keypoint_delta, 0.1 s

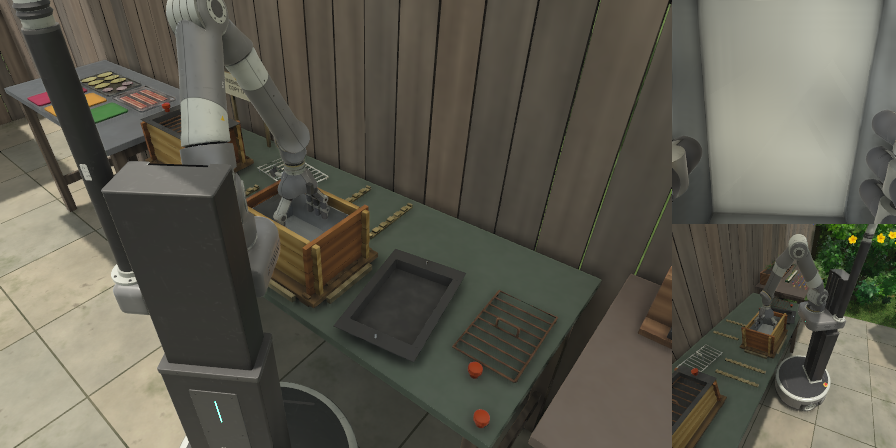R -144 865 1194, 0 100 0, 67 0 74, 127, tips 0 -75 177, 30 74 179, 0 75 180, -30 75 179. Base. Camera 1016, -2 59 80, 100 4 0

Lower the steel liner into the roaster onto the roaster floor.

R500504499482500482516500519t500475491i500515495m500515495r500515495 B500500500
